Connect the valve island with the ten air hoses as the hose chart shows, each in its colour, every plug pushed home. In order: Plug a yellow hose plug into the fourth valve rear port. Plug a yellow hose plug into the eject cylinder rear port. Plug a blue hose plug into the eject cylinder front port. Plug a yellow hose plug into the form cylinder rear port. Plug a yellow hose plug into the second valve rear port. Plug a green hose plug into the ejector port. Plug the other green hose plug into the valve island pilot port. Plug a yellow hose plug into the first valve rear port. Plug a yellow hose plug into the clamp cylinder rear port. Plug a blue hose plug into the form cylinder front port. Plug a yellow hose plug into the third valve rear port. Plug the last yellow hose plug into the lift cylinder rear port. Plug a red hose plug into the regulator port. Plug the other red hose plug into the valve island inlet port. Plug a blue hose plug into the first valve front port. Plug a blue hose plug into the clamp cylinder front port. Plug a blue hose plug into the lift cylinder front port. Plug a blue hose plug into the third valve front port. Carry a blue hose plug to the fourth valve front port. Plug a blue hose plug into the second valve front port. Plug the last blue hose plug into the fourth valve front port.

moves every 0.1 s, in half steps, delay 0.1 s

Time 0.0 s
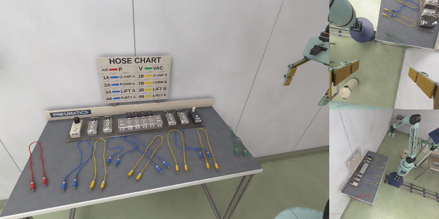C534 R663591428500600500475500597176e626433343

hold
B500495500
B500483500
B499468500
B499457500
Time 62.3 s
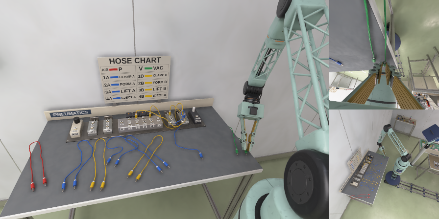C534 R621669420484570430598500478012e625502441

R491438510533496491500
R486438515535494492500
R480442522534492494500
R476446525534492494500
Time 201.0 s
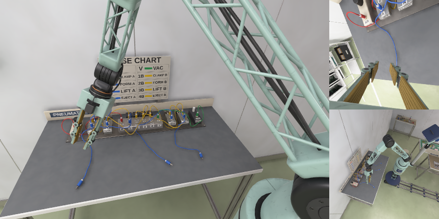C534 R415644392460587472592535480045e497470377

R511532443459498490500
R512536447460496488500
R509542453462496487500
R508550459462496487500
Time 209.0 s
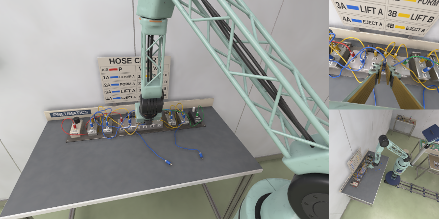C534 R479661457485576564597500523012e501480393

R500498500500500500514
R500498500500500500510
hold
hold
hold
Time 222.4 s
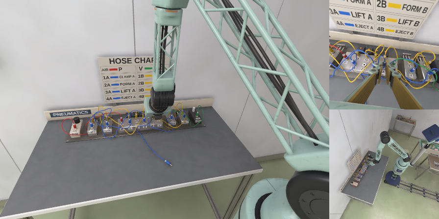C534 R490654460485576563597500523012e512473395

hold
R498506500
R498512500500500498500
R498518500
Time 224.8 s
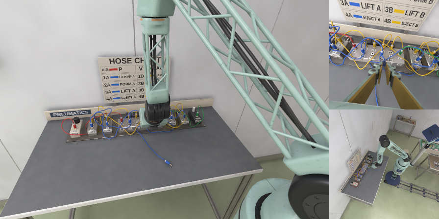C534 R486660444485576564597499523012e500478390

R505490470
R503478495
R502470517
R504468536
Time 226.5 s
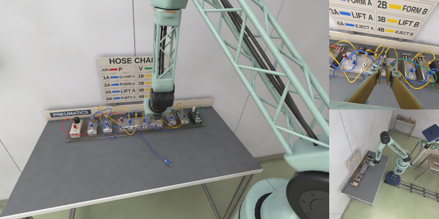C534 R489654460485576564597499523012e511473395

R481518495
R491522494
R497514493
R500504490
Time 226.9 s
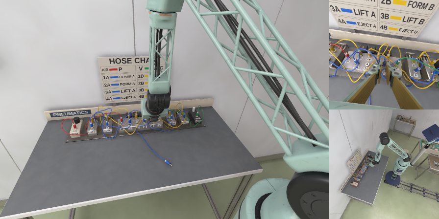C534 R486658459485576563597500523012e508476395

R499500477
R498500467
R495504462
R493510459
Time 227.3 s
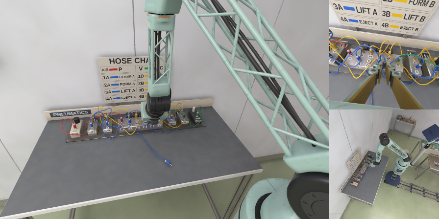C534 R486658454485576563597500523012e506476394

R487516452
R481524442
R480524436
R479520431
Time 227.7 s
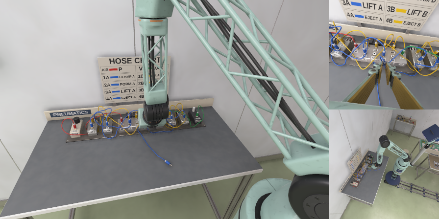C534 R483661444485576563597500523012e498479389

R478512429
R478504435
R489488458
R498472489
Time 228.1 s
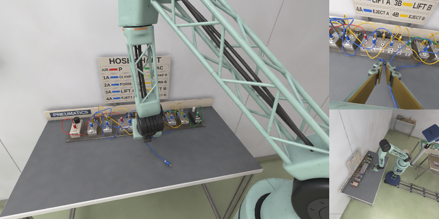C534 R479664429485576564597500523012e486482379

R510454521498500500500
R518444545
R528460572
R533484594
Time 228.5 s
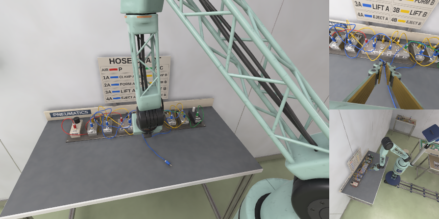C534 R480655431485576563597500523012e494473376

R535502603
R537506597
R528506574
R515506549
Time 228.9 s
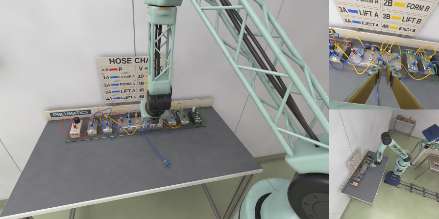C534 R487653452485577563597500523012e508471390

R504500526
R501500513
hold
hold
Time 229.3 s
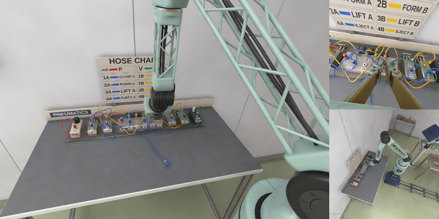C534 R490654460485576563597500523012e512473395

hold
R501476496502500500500
R501450494503500503500
R507426487495500505500
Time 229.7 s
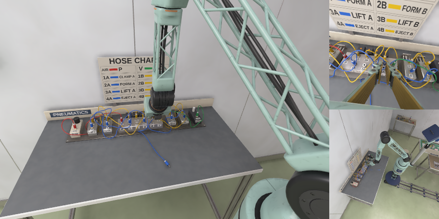C534 R489652460485575564597500523012e512471394

R512422482486500507500
R530436470472500506500
R544460461464500504500
R551488457459500499500
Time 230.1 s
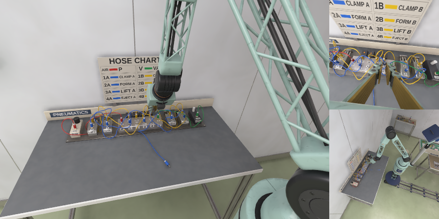C534 R493637455482580557597506522012e526455384

R551508457458500496500
R551520459458500494500
R552524461458500494500
R550522460458500494500
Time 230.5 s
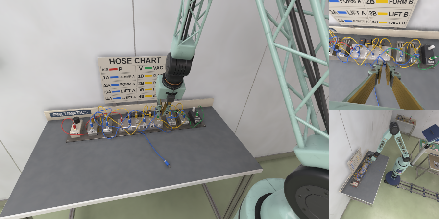C534 R504637446484593533598510520012e540448383

R550524460457500492500
R550522460457498492500
R548522462459498490500
R546522463461498491500
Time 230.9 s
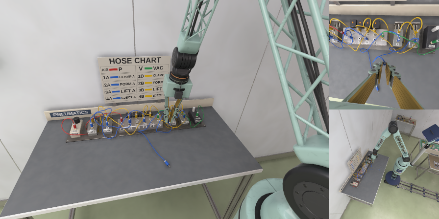C534 R515641438489599504598510517012e547450390

R545522465459498490500
R545524465460498488500
R541526466460498488500
R536530469460496488500
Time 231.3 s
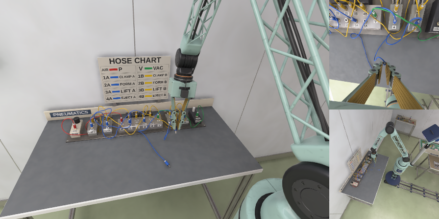C534 R525646430496597476598508516012e549458402

R535534473460494488500
R528538478462494487500
R523542481462494487500
R518546484462492487500
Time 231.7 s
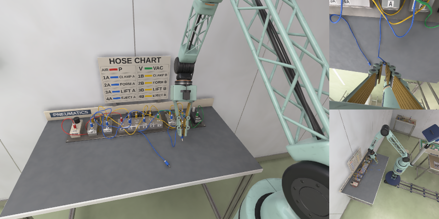C534 R532652424505586450598505517012e547474417

R515552489464492487500
R508560492470494489500
R506566493477494493500
R503556497487496495500
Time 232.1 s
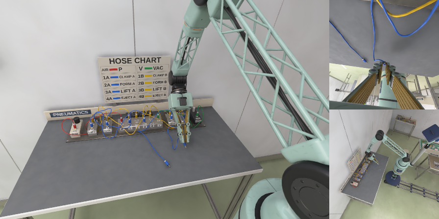C534 R535663422515570430598501522012e541498433

R500538498
R500522500500500500500
R500512500502500500517
hold
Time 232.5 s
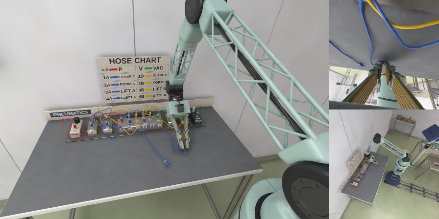C534 R535672421518564425597500523012e538511439

hold
R500502500
hold
hold
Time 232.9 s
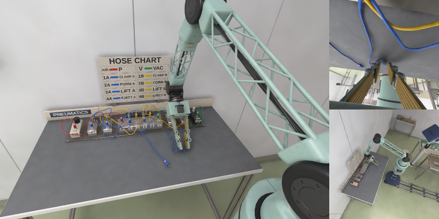C534 R535673422518564426597500523029e538511439

hold
R500478500
R497454497500500500516
R477440484500490500500
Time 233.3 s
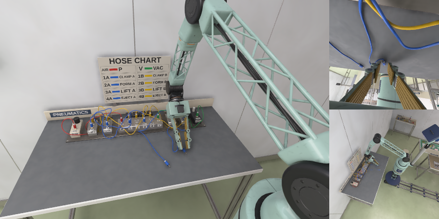C534 R535671422518564426597500523029e538509438

R456442469500480500500
R433462453499474498500
R421484444499472498500
R414498439496472499500
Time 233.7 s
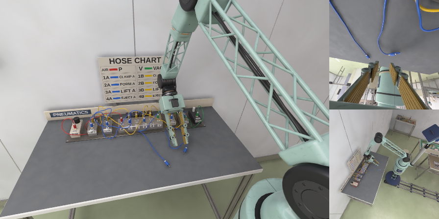C534 R527659415526565429594500535045e528499428

R418500440496472499500
R438514457498478500500
R459530472498486501500
R484528488498492501500
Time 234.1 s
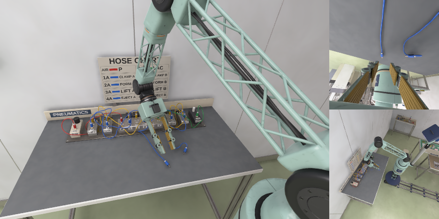C534 R510660403542564436584499554045e506500415

R495520497500496502500
R500510500
hold
hold
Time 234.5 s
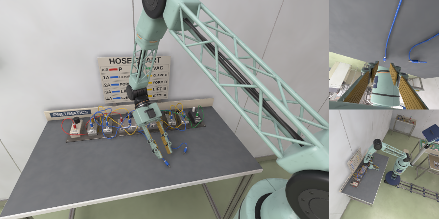C534 R507665401545564438581499558045e501504414

hold
R509516490501500502478
R517530481505500505500
R514534483
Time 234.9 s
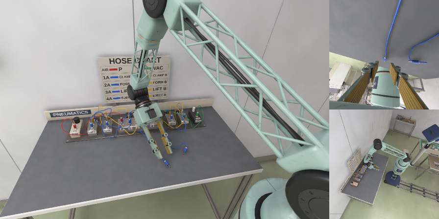C534 R508666401544565438582500558045e502504415

R509528490503500503500
R503522497
R502512499
hold
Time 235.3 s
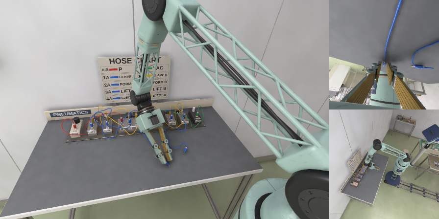C534 R510672398543567439582500558023e501506416

hold
R500500500502500500477
hold
R498502500
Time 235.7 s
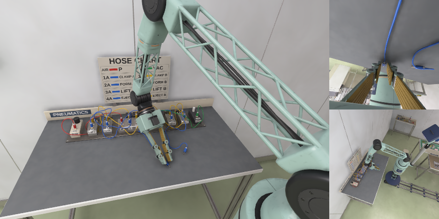C534 R511673398543567439582500558023e501506416

hold
hold
hold
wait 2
R500478500501500502500
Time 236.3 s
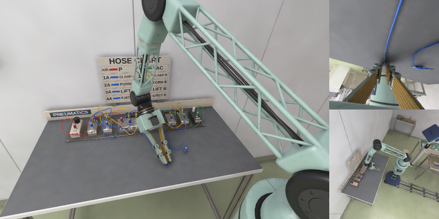C534 R510673398543567440582500558012e501506415

R500452500505502505500
R500434500512506511500
R500430500517510514500
R500428500521512517500
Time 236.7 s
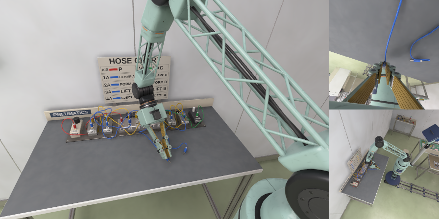C534 R510663398537574443583501555012e506495411

R500428502520512519500
R500428502522512520500
R500430502523512518500
R498430500523512518500
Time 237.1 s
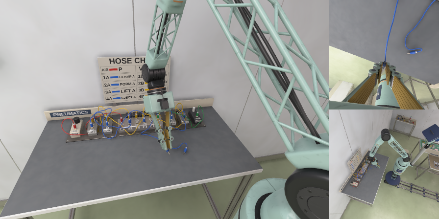C534 R510647398520587455588505548012e521469398

R498430501525512518500
R500428502525512518500
R497428505526510519500
R491430512527510517500
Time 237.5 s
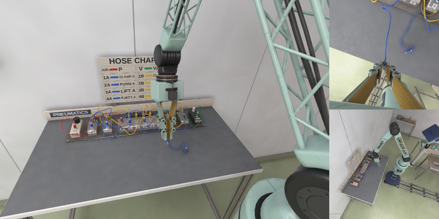C534 R510631399503596472591509541012e536448380

R482432523529510517500
R476438533531508518500
R463454553531508518500
R449472568531510518500
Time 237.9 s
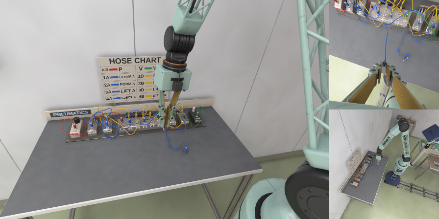C534 R505617404489599494592513537012e550434361

R440496582531512516500
R437512586534512514500
R436522590534510514500
R436524588532510512500
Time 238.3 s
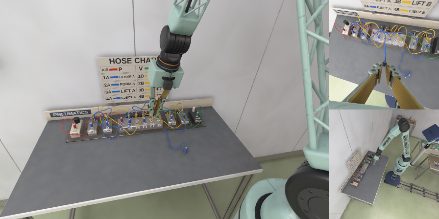C534 R492617422479596516593515533012e548434359

R434526587533510510500
R433528585533510508500
R436538581534510504500
R441554575533510501500
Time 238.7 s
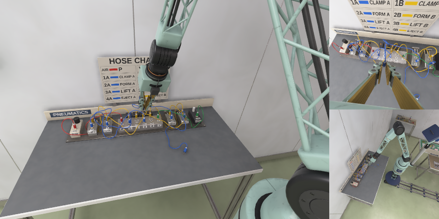C534 R479624441475589538595514529012e536442368

R453574561529510499500
R464586547528508496500
R476590531526506494500
R486590517522506493500
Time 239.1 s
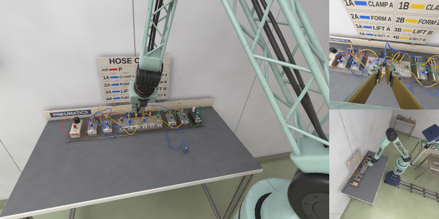C534 R469640454480581555597507525012e516457378

R494572507516504493500
R498546500510502494500
R501526496
R500516498500500498500
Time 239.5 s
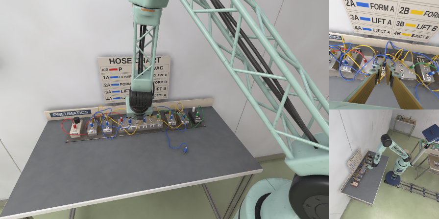C534 R468653455485576564597500523012e501473384

hold
hold
hold
R500508500
R498516500
